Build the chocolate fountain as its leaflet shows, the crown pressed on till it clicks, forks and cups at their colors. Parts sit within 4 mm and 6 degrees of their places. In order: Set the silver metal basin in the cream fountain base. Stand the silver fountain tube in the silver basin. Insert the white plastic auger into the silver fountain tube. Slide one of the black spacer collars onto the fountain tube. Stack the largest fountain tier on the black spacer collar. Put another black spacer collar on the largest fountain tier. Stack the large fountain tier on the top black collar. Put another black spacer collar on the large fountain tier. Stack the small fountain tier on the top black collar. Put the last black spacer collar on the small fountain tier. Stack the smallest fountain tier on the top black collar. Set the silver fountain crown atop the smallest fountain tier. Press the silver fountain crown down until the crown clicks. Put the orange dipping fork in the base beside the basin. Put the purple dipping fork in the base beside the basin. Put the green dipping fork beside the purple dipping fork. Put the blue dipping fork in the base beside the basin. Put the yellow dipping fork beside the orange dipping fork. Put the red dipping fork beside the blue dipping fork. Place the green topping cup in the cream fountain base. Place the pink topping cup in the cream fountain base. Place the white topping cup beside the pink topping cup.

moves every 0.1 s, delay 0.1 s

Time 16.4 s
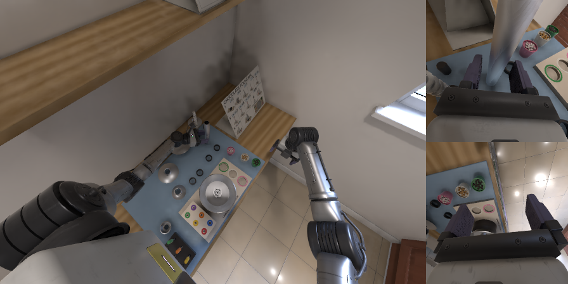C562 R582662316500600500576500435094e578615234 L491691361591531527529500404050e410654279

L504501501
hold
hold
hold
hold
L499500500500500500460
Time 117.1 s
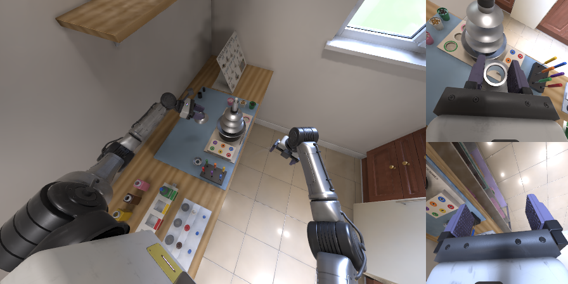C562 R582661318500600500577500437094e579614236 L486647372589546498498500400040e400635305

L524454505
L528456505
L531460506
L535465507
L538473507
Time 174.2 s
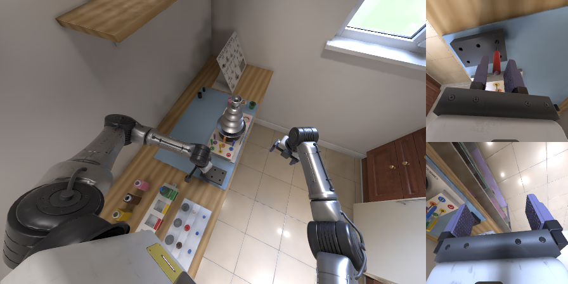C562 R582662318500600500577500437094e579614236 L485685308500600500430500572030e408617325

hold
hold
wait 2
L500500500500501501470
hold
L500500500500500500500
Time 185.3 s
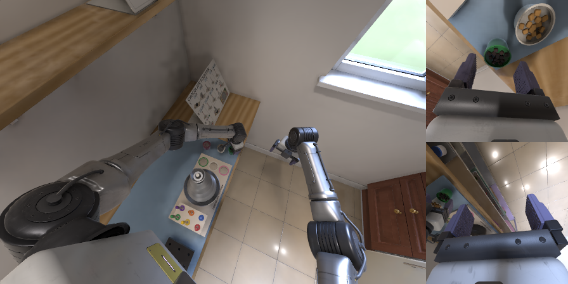C563 R583660311500600500576500436094e579613229 L531697339500600500463500593068e458620318

hold
hold
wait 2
L500500499
hold
L500500499
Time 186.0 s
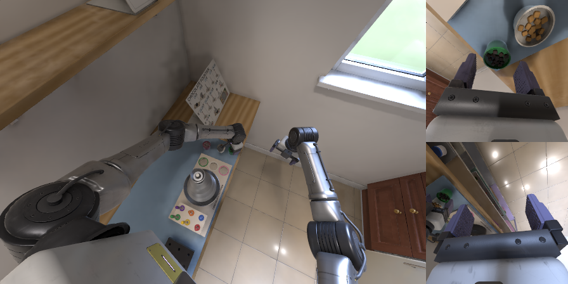C563 R583660311500600500576500436094e579613229 L531697339500600500463500593068e458620317

hold
hold
L499510501
L499519501
L500522499
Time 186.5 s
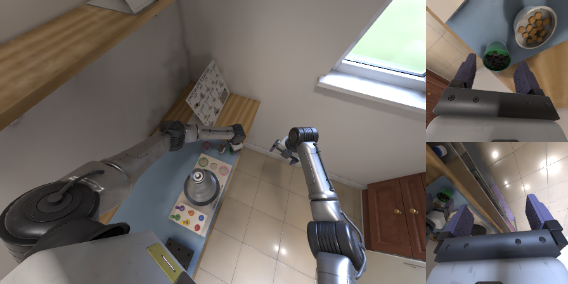C563 R583660311500600500576500436094e579613229 L530700339500600500463500593068e459621317

L500519500
L500511500
hold
hold
hold
L500500500501500500481
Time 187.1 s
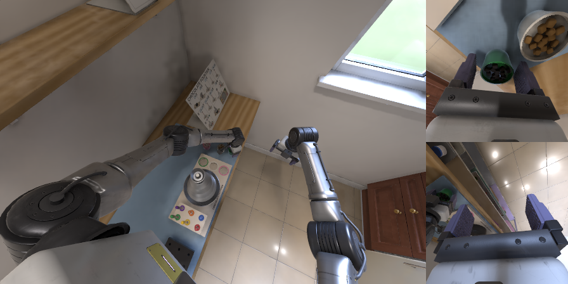C563 R583660311500600500576500436094e579613229 L530706339500600500463500593068e462624313

hold
hold
hold
hold
L500500500
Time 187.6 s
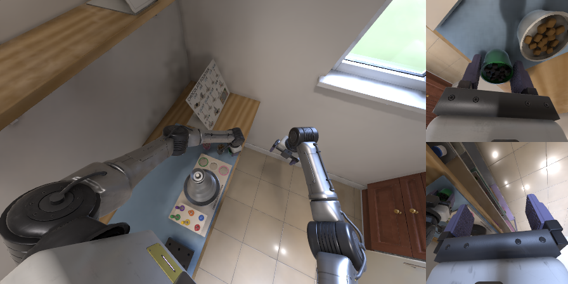C563 R583660311500600500576500436094e579613229 L530706339500600501463499593051e462624313

L500498500
L499489500500500500497
L497478499
L492470498
L486467495e472486518
L478468492e466485518
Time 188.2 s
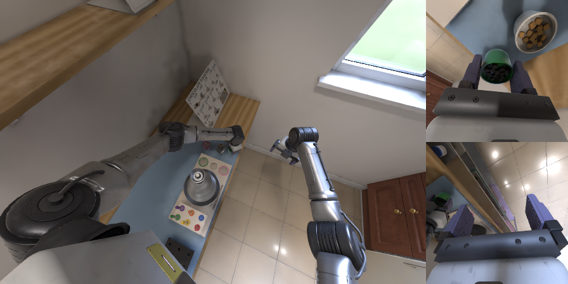C563 R583660311500600500576500436094e579613229 L529698338500600501463499593051e456621317

L472472489
L468478487
L465485486
L462493485
L461500484
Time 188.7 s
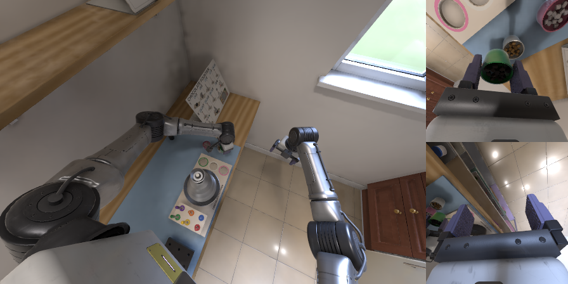C563 R583660311500600500576500436094e579613229 L514685332500600501463499593051e436615324

L460508483
L459515483
L461522484
L466526487
L475524490500501500500
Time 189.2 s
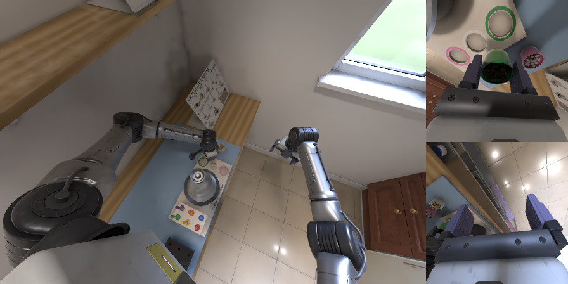C563 R583660311500600500576500436094e579613229 L493690324500600501463499593051e416615322

L484519494e491502496
L493511497e497500499
L498504499
hold
hold
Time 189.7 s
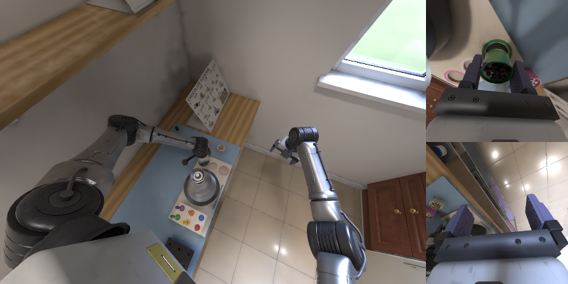C563 R583660311500600500576500436094e579613229 L485698321500600501464499593051e411616320

L500507500
L500514500
L500516500
L499513500
L500507500
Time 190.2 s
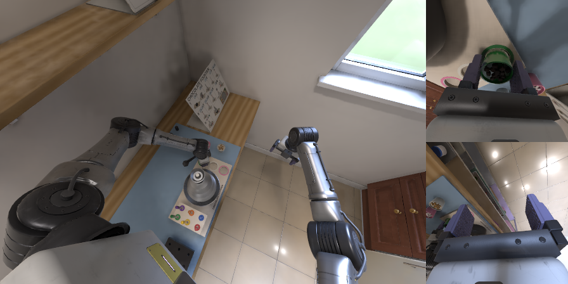C563 R583660311500600500576500436094e579613229 L485704321500600501464499593051e413618319

hold
L500500500
hold
L500500500500500500517
hold
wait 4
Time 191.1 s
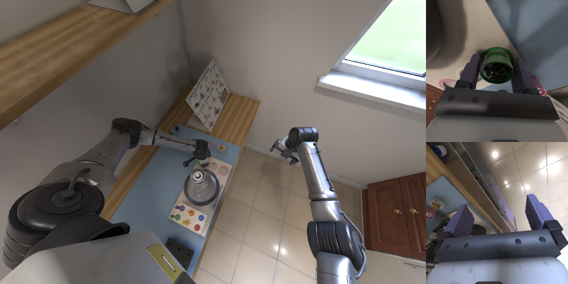C563 R583660311500600500576500436094e579613229 L485705321500600501464499593062e413619319

hold
hold
L500498500
L500489500
L500479501
L500476502
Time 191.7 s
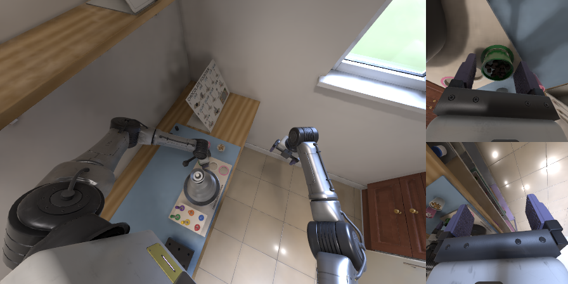C563 R583660311500600500576500436094e579613229 L485702320500600501464499593068e413618319

L501479505
L502485510
L503491517
L504497526
L506503533
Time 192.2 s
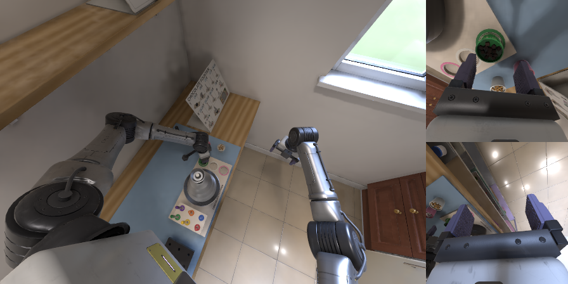C563 R583660311500600500576500436094e579613229 L486693326500600501464499593068e411614321

L507507540
L508509542
L506508536
L505505526e514499503
L502502514e508498503
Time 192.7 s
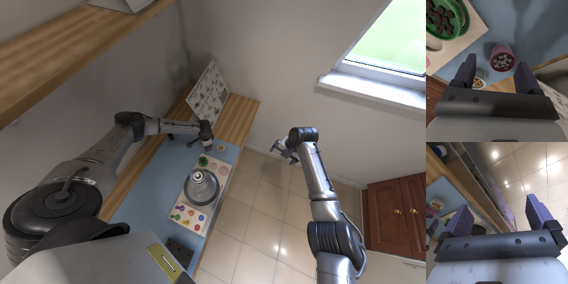C563 R583660311500600500576500436094e579613229 L489697346500600500464500593068e419614323

L501501504500500500500
hold
hold
L500509500
L499519500
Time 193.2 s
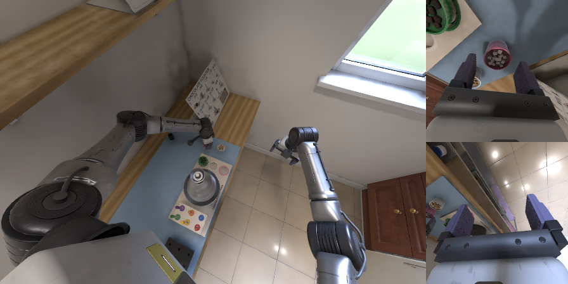C563 R583660311500600500576500436094e579613229 L490698348500600500464500593068e421614324

L500522499
L500518500
L500510501
hold
L500500500
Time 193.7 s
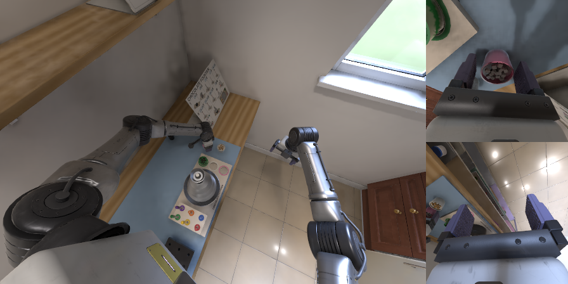C563 R583660311500600500576500436094e579613229 L489706348500600500464500593068e424618322

hold
L500500500500500500481
hold
hold
hold
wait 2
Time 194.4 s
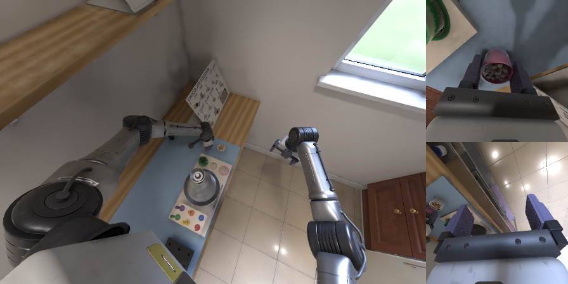C563 R583660311500600500576500436094e579613229 L489706348500600500464500593051e424618321

L500499500
L500491499
L501483498500501500500
L505479494500504500500
L509480488500507500500
L514482478500510500500
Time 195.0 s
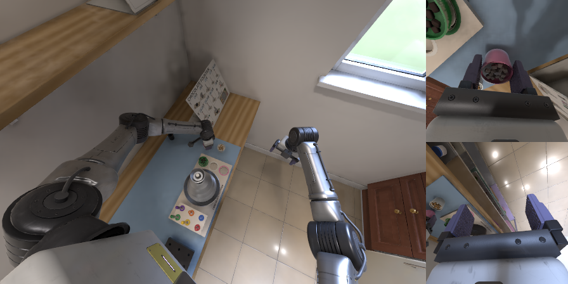C563 R583660311500600500576500436094e579613229 L491699346500600500468500595051e422616323

L518483471500513500500
L523486464500515500500e510498503
L527491460499515500500e516501501
L528497458499516500500
L528502458500516500500
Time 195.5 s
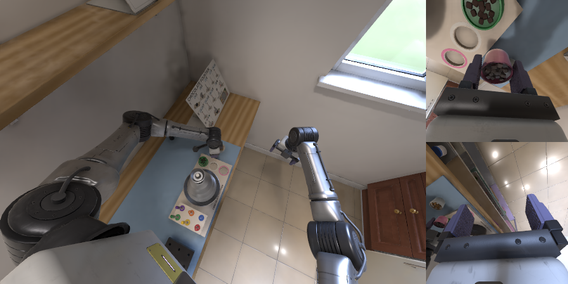C563 R583660311500600500576500436094e579613229 L502692328500600500493500600051e426615324

L527507459500516500500
L525511461500515500500
L520512469500512500500
L514511478499509500500
L507507489
